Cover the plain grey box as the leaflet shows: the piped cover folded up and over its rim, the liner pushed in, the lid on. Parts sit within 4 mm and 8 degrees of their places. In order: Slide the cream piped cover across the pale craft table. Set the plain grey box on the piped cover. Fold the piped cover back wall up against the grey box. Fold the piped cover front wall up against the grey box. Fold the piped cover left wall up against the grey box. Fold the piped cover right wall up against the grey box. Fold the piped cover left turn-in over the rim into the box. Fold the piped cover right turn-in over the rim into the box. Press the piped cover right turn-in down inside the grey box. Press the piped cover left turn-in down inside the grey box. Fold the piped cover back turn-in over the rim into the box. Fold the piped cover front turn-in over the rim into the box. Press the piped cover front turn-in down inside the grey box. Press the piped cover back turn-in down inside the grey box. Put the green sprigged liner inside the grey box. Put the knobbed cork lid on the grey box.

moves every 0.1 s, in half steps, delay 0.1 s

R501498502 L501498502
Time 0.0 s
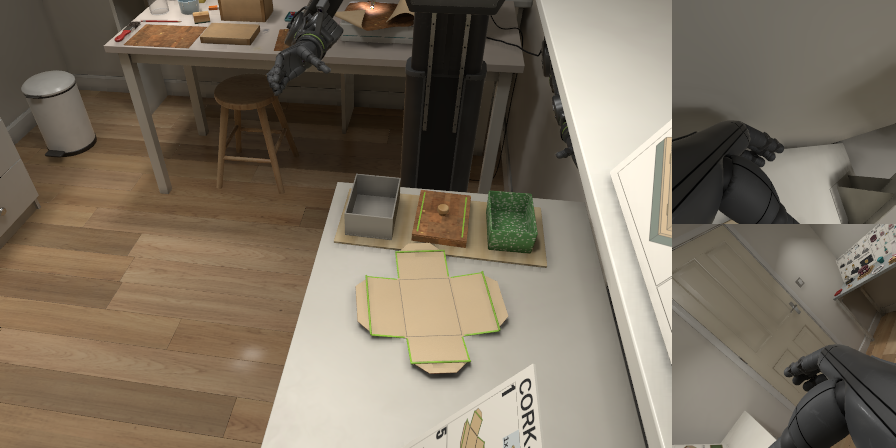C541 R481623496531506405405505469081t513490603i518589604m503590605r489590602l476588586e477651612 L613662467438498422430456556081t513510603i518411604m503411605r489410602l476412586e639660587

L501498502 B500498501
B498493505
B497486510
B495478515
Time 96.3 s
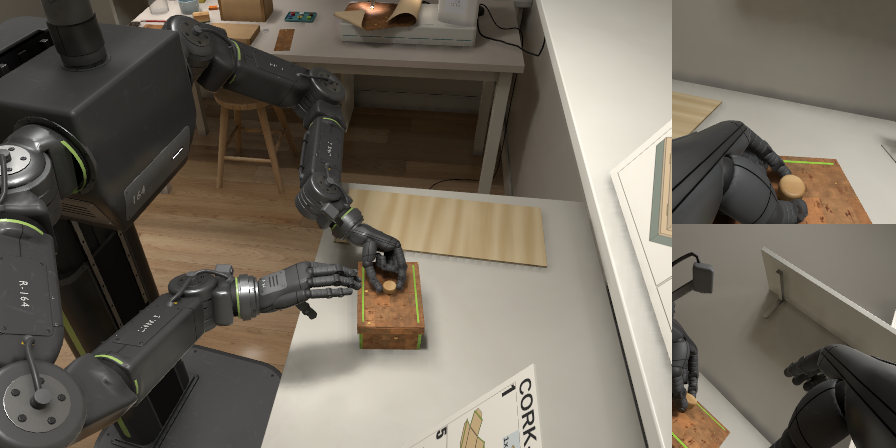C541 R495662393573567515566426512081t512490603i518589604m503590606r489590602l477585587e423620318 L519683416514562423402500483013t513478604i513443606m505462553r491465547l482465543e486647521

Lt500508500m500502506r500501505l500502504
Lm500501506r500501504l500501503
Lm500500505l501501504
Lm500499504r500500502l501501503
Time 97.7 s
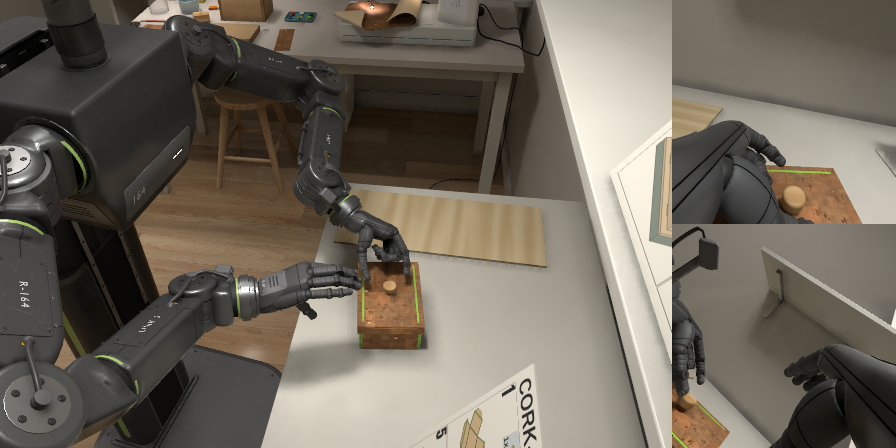C541 R495662393573567515566426512081t512490603i518589604m503590606r489590602l477585587e423620318 L517676420512560421401500485042t512498605i512423606m505463562r492467555l482467550e486644524

L459468578491510501500
L471482552
hold
L492496510
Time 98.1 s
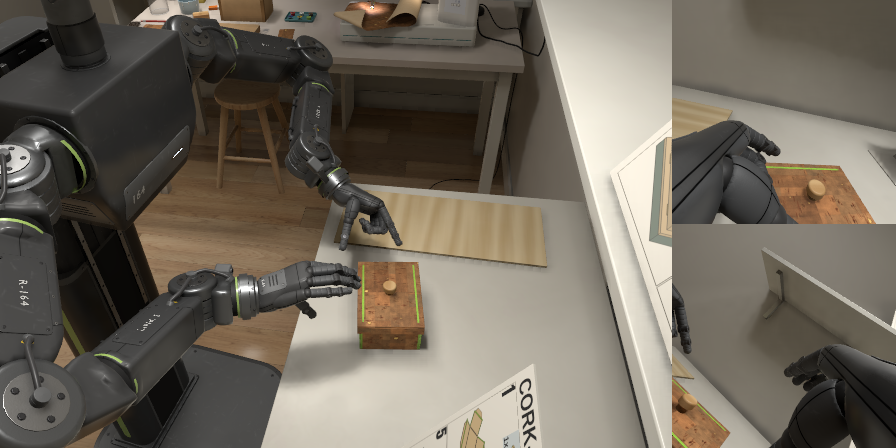C541 R495662393573567515566426512081t512490603i518589604m503590606r489590602l477585587e423620318 L512671431508557418401498490061t513510603i512411604m505463562r492467555l482467550e480637538

hold
hold
hold
hold
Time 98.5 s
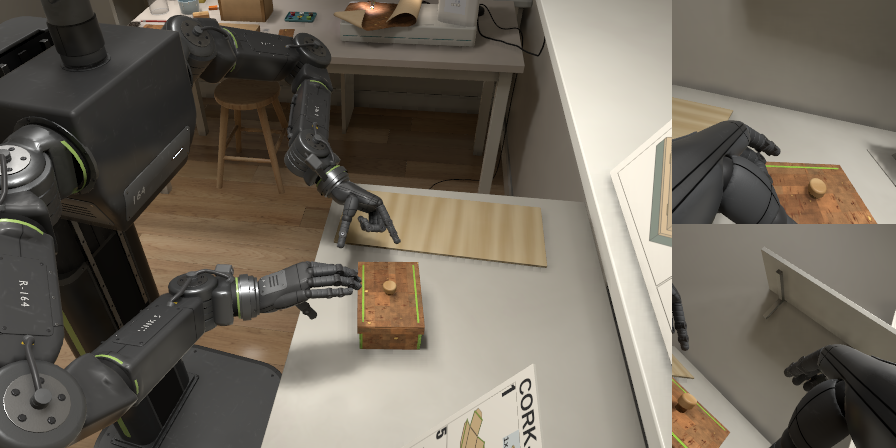C541 R495662393573567515566426512081t512490603i518589604m503590606r489590602l477585587e424620318 L511671432507557418400498490061t512511603i512411604m505463562r492467555l482467550e479636540

hold
hold
hold
hold
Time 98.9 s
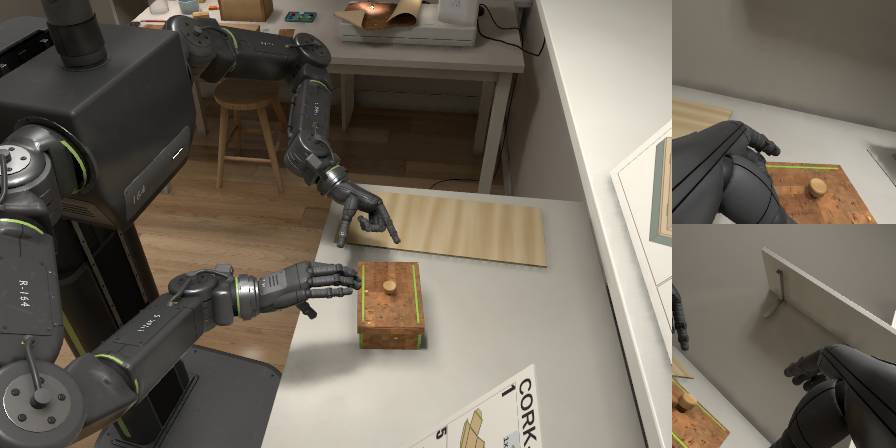C541 R495662393573567515566426512081t512490603i518589604m503590606r489590602l477585587e424620318 L511671432507557418400498490061t512511603i512411604m505463562r492467555l482467550e479636540

done
